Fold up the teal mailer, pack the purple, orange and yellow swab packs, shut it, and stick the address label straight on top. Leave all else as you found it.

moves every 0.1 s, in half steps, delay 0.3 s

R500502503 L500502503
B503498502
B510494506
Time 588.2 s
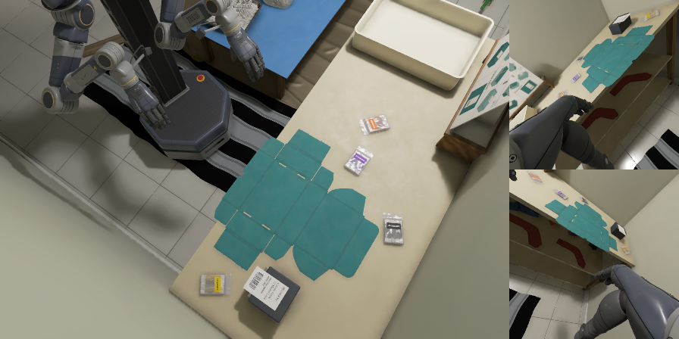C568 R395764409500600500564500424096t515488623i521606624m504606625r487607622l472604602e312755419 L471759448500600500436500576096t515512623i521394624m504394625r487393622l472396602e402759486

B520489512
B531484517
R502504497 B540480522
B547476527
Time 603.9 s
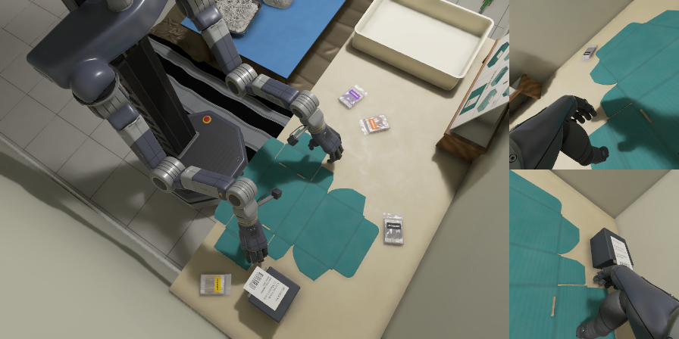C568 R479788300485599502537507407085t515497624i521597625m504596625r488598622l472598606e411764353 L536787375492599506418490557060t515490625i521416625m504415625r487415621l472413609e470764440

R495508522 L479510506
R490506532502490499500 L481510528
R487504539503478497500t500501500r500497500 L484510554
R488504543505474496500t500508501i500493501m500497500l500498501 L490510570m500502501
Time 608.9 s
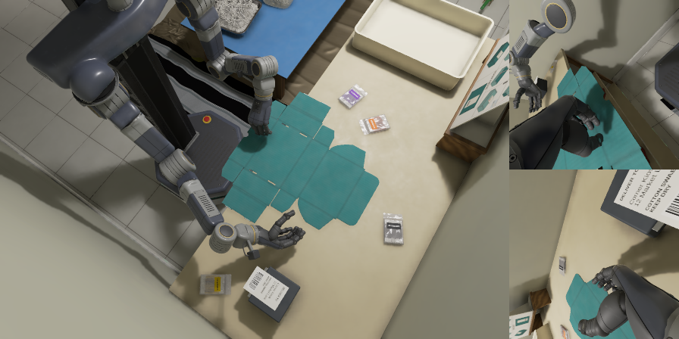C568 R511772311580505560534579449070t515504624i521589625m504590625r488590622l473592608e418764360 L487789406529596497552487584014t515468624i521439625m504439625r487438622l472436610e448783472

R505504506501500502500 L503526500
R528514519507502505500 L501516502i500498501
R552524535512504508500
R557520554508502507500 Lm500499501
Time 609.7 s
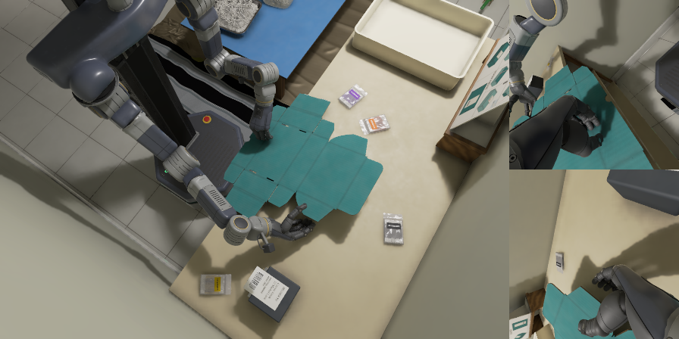C568 R522776319580505559530584454070t515504624i521589625m504590625r488590622l473592608e422762362 L488796404529596498552486584013t515468624i521439625m504439625r487438622l472436610e445783474

R507502515 L539476484484498474500
L549478481482500471500i499500500
L555486481481500474500
L557490482481500474500m500501499
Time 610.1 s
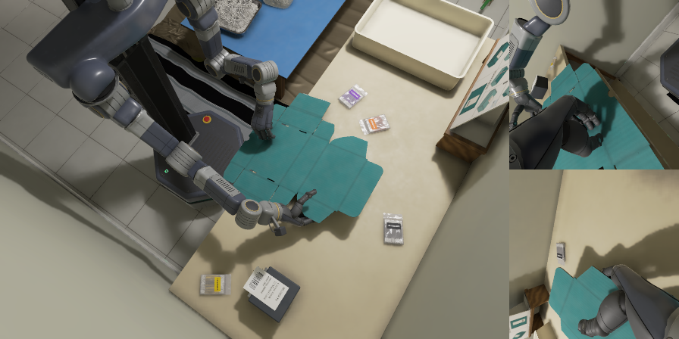C568 R528776329581505559528584454071t515504624i521590625m504590625r488590622l473592608e423764366 L492794403536593493551487585014t515468624i522438625m504438626r487438622l472436610e445783474

Rr500497500l500498501 L556492483481500474500
Rt500507500i500496500m500498500r500494500l500495501 L535508492488500482500
R498498504499500498500t500517499i500492500m500495500r500495500 L513526500494500489500
R495492507495498497500t501526498i499487500m500493500 L503534503497500493500
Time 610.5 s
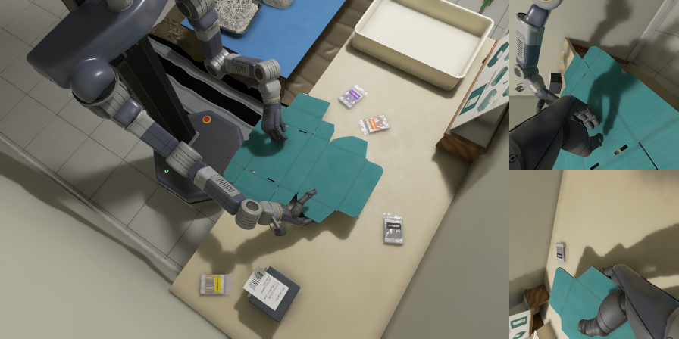C568 R528776328581505559528584455071t515504624i521590625m504590625r488590622l473592608e423764366 L504790398554582481548488587014t515467624i521439625m504439625r487438622l472436610e445783474

R492484509491496492500t500495500i500501500m500500501r500503500l500502500 L501534504
R487470513484492487500l500501500 L503530507
R480460516476488483500t499487501i500502500m500499500r500499500l500499500 Li502495502
R475458520475486482500t500496500i500499500m500499500r500499500l500501500 Li502494503
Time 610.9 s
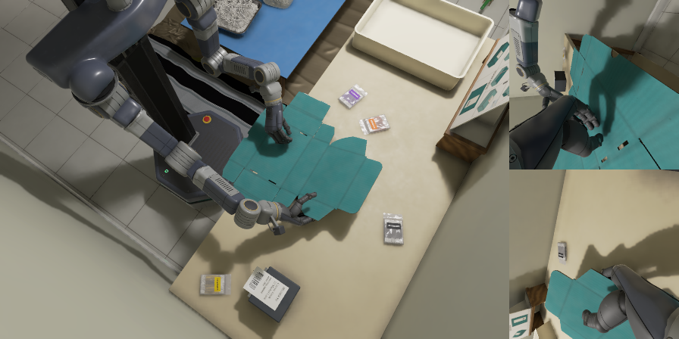C568 R527775329580504560531583453045t516523624i521582626m504584625r488585622l473587609e423764367 L507792396561575476547490588012t515467624i520442624m504439625r487438622l472436610e442784477

R471458521475484479500t500502500i500501500m500496500r500497500l500501500 Li502493503
R468462524477484478500t500508499i500496500m500498499r500496500l501500500 L503526510504500502500i502492503
R465466523477486478500t501520498i500490500m500495499l501499500 Li503491503
R463470525478486479500t502531494i500483499m500492499l501498500
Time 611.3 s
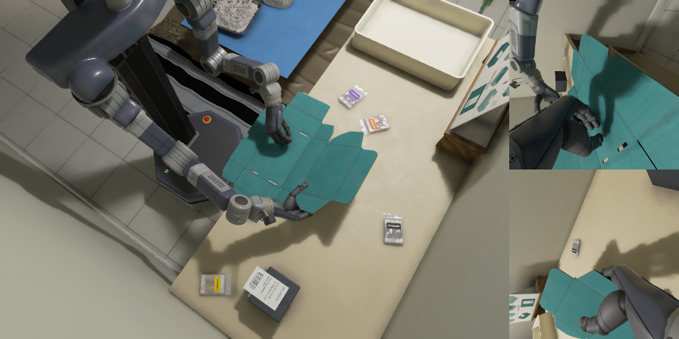C568 R522767332575505566545569444063t515509625i521587625m504586626r488586622l472590609e419768369 L507792396561575475547491588012t515468624i520443624m504439625r487438622l472436610e442784477

R459472526480484478500t502529492i500484498m500492498l501498501 Li503490503
R457478527478486476500t499488502i500499500m500497501r500497500l500492500 Li503490503
R457482530478488476500t498480505i500501501m500498501r500495500l500490500 Li503489503
R454486532481492477500i501503501r500495500l500492499 Li503488504
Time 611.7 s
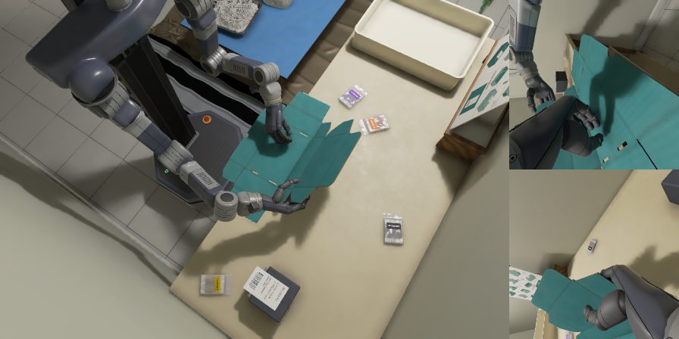C568 R514759337568505573561550439030t516533621i521577625m504579625r488582622l472589609e414772372 L507792396562574474547491588012t515468624i520442624m504439625r487438622l472436610e441784478

R451490535481494477500t500499501m501500500l500501500
R451496538480496475500t501508499i500497500m500499500r500499500l500499500 Li504487504
R446500538479498474500t501515497i499494499m500498499r500498499
R443506541479498474500t502522494i499488498m500494499r500497499l500499500 L502530506i504486503
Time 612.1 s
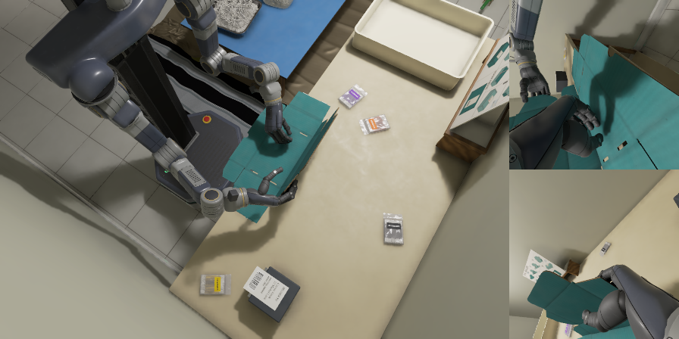C568 R503755344564505577573528438042t515519625i521576626m504577625r488578622l472579609e407777376 L507792396562574474547491588012t515468624i521442625m504439625r487438622l472436610e441784478

R443514541479498474500t501520493i500488497m500493498r500496499l500498500
R443520541479498474500t499488503i500502501m500497501r500494500l500494500 Li503485503
R445528540479498474500t498480505i501506501r500496501
R445536540480496475500l501495500 Li503484503
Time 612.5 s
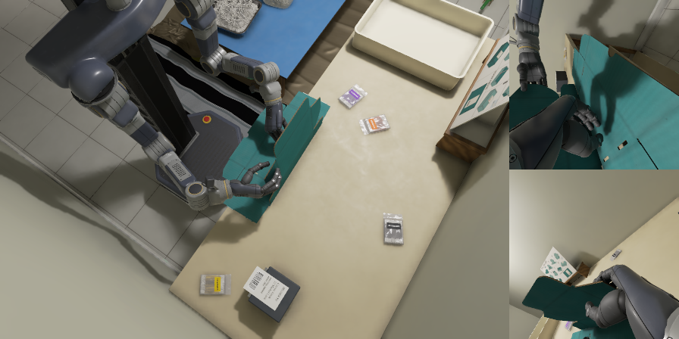C568 R491755352563505577577503436018t517538621i520568625m504573624r488577621l472580609e395782385 L507792396562574474547491588012t515468624i521441625m504439625r487438622l472436610e441784478

R448538537482496478500i500502500l501496500
R469526525489498486500l501496500 Li503483503
R495510507497500497500t500497500i500502500m500503500r500503500l501499500
R531488485510500512500i500502500 Li504483503
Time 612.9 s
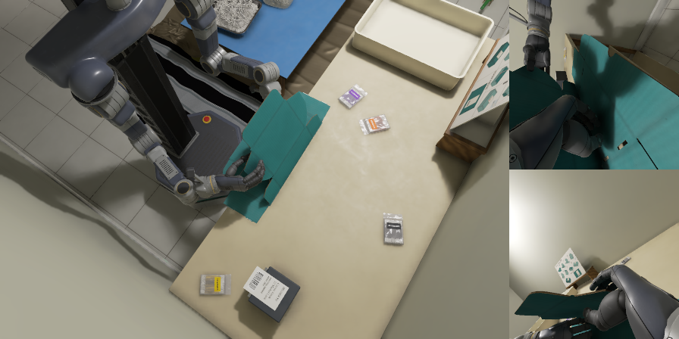C568 R478761360563505577576478439034t515523624i521572625m504572626r488572622l472576609e381784394 L507792396562574475547491588012t515468624i521441625m504439625r487438622l472436610e441784477

R559468462519500523500 Ll500500499
R570462438516500523500l499500500 Li504483503
R565470421508500516500 Li504483503
R548482417493500516500 Li504482503
